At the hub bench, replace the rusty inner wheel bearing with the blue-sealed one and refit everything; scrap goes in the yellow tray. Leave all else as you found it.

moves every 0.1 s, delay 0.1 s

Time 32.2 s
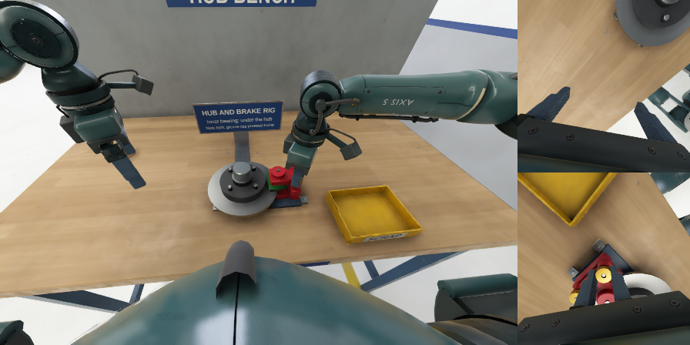C546 R521584320500600500455500410024e594525302 L430563312500600500557500418110e373523267 E495546

R500500499
hold
hold
hold
R500500500
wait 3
R500499499500523500518
R500498499500546500500
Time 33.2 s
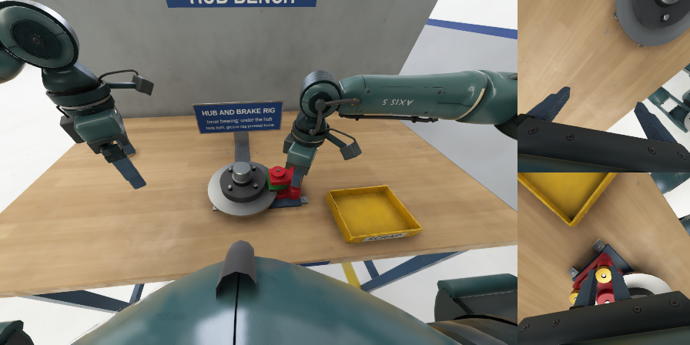C546 R521584320500600500451500413025e594525302 L431563312500600500557500418110e373523267 E495546

R500498499500554500500e499493499
R500499500500555500500
R500499501500555500500
R500500500500555501500
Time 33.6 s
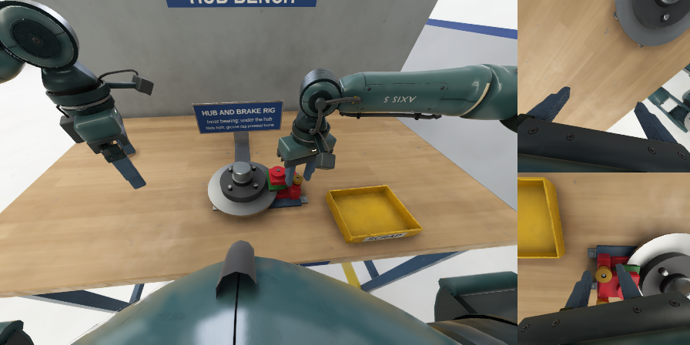C546 R521584320500600500403500476042e593523302 L431563312500600500557500418110e373523267 E495546

R500500500501555501500e500492498
R500500500500555500500
R499500500500555501500
R500501500500555501500
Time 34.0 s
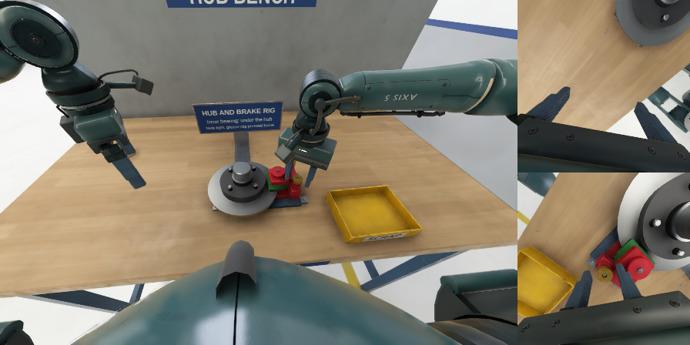C546 R521584320500600500417500556042e593521302 L431563312500600500557500418110e373523267 E495546

R501500500500555501500e498495499
R500500500500555501500
R499500500500555501500e498493499
R500500500500555500500
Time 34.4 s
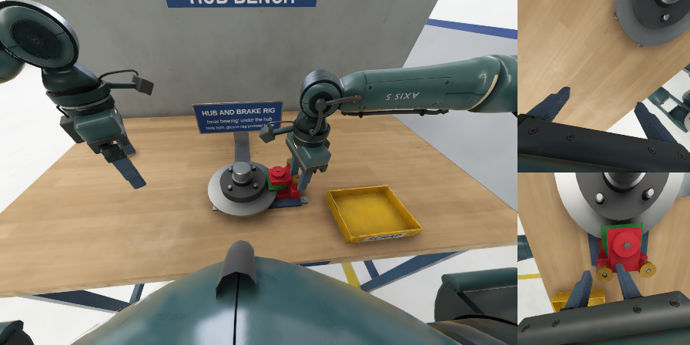C546 R521584320500600500475500597042e593519301 L431563312500600500557500418110e373523267 E495546

R500500500500555500500
R500501500500555501500e497493499
R500501500500555501500
R500500500500555501500
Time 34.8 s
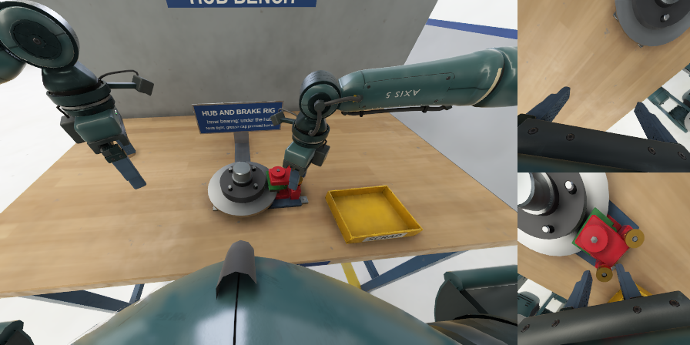C546 R520584320500600500564500577042e592516301 L431563312500600500557500418110e373523267 E495546

R500500500500555501500e498493498
R500500500500555501500
R500500500500555500500
R500500500500555500500e497491499
